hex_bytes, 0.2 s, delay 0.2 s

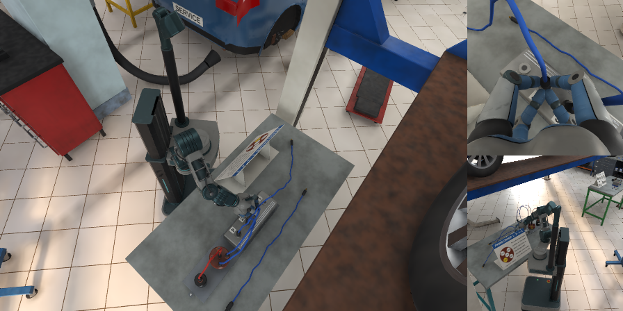R 159 1252 437, 65 76 3, -51 46 -72, 12, tips 0 -22 156, 23 0 156, 0 9 149, -9 0 149. Base. Camera 1363, 4 86 52, 100 -4 0

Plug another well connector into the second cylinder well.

7CC83084C800800800FFF800800800800800800800800800800800800800800800
